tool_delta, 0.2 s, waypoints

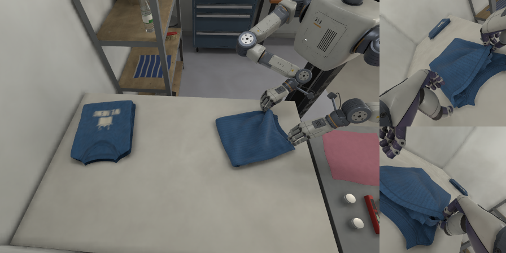R 380 796 612, -32 94 -13, -86 -35 -38, 0, tips 15 38 125, 22 51 126, 6 49 126, -12 47 122, -28 49 109. L 468 743 414, -5 100 -4, 100 6 6, 57, tips 15 -11 124, 21 -83 126, 4 -83 125, -12 -83 121, -28 -85 109. Base. Camera 1641, -2 84 54, 100 2 0

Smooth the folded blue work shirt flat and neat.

R500501500500500500500t506542476i496474487m499488493r500501500l500501500 L500500500500500500501t500501500i500500500m500500500r500499500l501500500
